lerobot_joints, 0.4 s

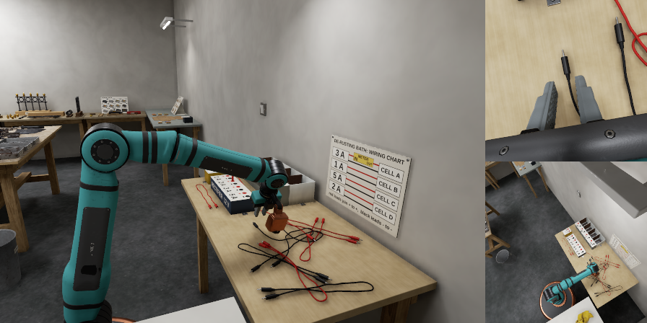R joints 10 7 103 29 73 80, 717 -13 82, 8 46 -89, 99 -17 0, 24. Camera 76 -890 619, 51 81 -28, 85 -53 1
{"j1.pos": 10.2, "j2.pos": 6.7, "j3.pos": 102.9, "j4.pos": 29.1, "j5.pos": 72.6, "j6.pos": 80.2, "grip.pos": 21}

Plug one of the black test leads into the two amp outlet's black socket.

{"j1.pos": 9.8, "j2.pos": 6.8, "j3.pos": 103.4, "j4.pos": 28.8, "j5.pos": 71.9, "j6.pos": 80.3, "grip.pos": 21}
